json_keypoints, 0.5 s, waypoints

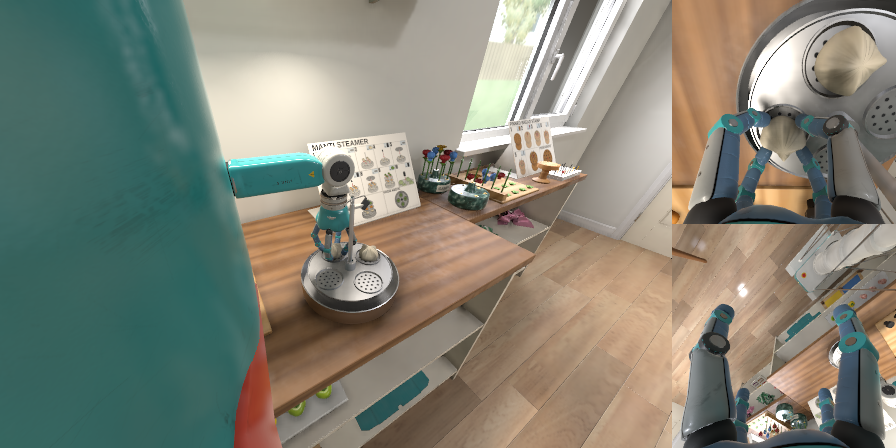R 413 -74 505, 0 0 -100, 0 100 0, 126, tips 0 -73 123, 72 0 123, 0 72 123, -72 0 123. L 340 470 73, -1 0 -100, 69 -72 -1, 41, tips 0 26 124, 29 0 123, 0 -29 123, -29 0 123. Base. Head 60 32. Camera 121 78 428, 42 74 -53, 87 -50 0
{"right": {"points": [412.9, -73.6, 625.0, 412.6, -146.6, 505.0, 412.5, -0.5, 505.0], "thumb": [0.0, -72.6, 123.2], "index": [72.4, 0.0, 123.3], "middle": [0.0, 72.4, 123.3], "ring": [-72.4, 0.0, 123.3]}, "left": {"points": [340.9, 469.2, 193.1, 361.5, 447.7, 72.9, 319.0, 491.8, 73.3], "thumb": [0.0, 25.7, 123.6], "index": [28.6, 0.0, 122.8], "middle": [0.0, -28.9, 122.9], "ring": [-29.2, 0.0, 123.3]}, "base": [0.0, 0.0, 0.000], "head": [1.048, 0.557]}

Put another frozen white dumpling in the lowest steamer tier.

{"right": {"points": [412.8, -73.7, 625.1, 412.4, -146.7, 505.1, 412.3, -0.6, 505.1]}, "left": {"points": [340.4, 470.1, 191.9, 362.7, 447.3, 71.7, 317.3, 494.2, 72.1], "thumb": [0.0, 28.6, 123.7], "index": [31.3, 0.0, 123.0], "middle": [0.0, -31.5, 123.0], "ring": [-31.9, 0.0, 123.5]}, "head": [1.046, 0.558]}
